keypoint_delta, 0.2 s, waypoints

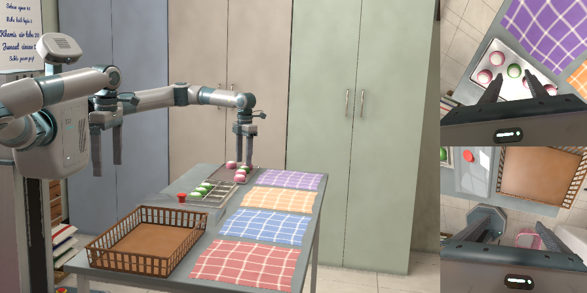R -321 367 1410, 0 100 0, -20 0 -98, 128. L 110 511 2087, 0 100 0, 50 0 -87, 62. Base. Camera 569, 0 21 98, 100 -2 0

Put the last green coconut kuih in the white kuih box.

R500500500 L501513501500500500500500500
